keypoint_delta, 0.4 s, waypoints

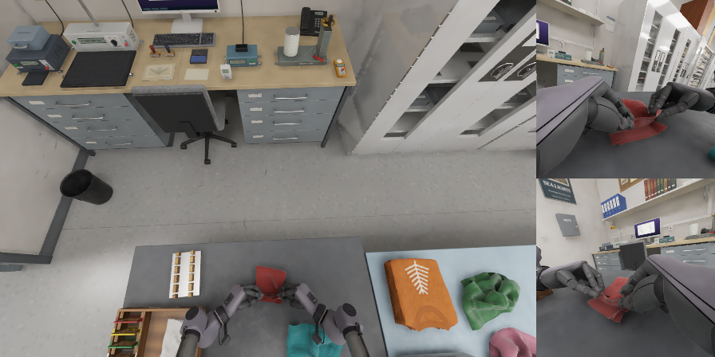R 51 920 -82, -81 58 1, -22 -33 92, 0, tips 13 40 125, 21 50 126, 5 51 125, -12 43 56, -28 40 51. L -33 922 -81, 83 56 5, -15 32 -93, 0, tips 14 -39 126, 20 -48 125, 5 -50 127, -12 -43 56, -28 -40 51. Base. Camera 1753, 0 91 41, 100 0 0

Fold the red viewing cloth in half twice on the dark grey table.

R500500492499498500498497499t504527488i499486494m500488493r500500500l500500500 L499500496499499495500499495t504471488i499512494m500515491r500500501l500500501 B500500500
